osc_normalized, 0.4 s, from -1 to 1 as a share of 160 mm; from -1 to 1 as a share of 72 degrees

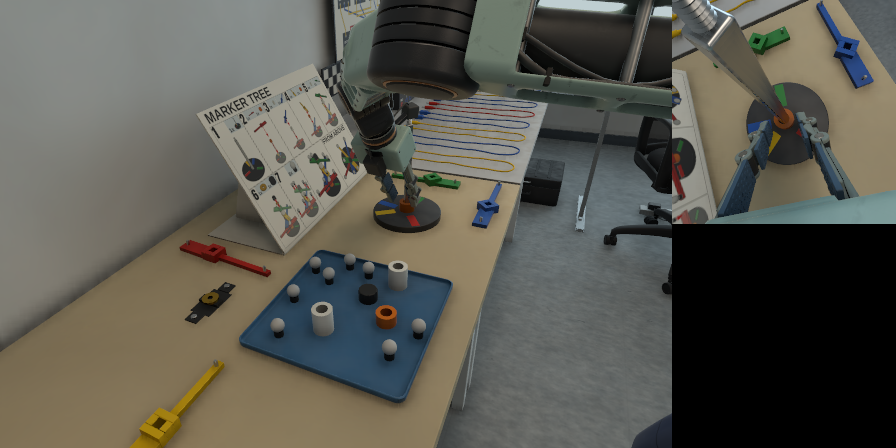R 602 -247 61, 2 -50 -87, -100 -4 0, 40. Base. Camera 188 477 491, 54 -66 -51, -79 -61 -5

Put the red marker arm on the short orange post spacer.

[0.115, 0.449, 0.189, 0.011, -0.002, 0.177, 0.43, 0.000, 0.000, 0.000]
